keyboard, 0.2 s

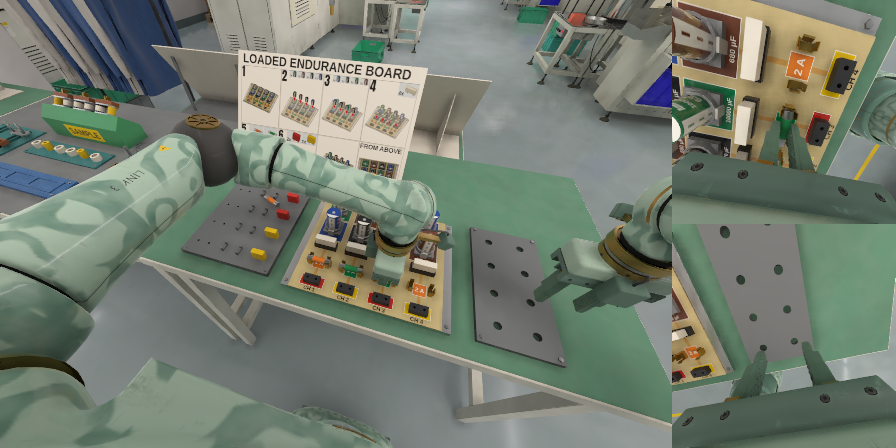R 373 392 170, 0 100 0, 95 0 -30, 49. L 101 469 255, 0 100 1, -30 1 -95, 13. Base. Head 17 50. Camera 495, 0 76 65, 100 0 0

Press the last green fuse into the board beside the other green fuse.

L> x13
